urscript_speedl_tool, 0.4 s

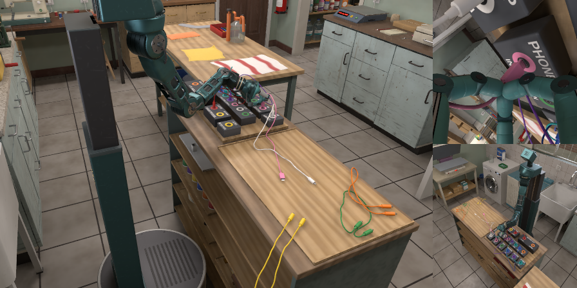R 234 741 1532, 65 67 36, -68 29 67, 1, tips 0 -10 136, 5 3 134, -9 5 136. Base. Camera 1717, 1 54 84, 100 -1 0

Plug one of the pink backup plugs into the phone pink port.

speedl(in_tool([-0.006, 0.008, 0.018, 0.00, 0.00, 0.00]), a=5)
rq_move(255)
set_thumb([0.000, 0.000, 0.000])
set_index([0.000, 0.000, 0.000])
set_middle([0.000, 0.000, 0.000])
set_base([0.000, 0.000, 0.000])
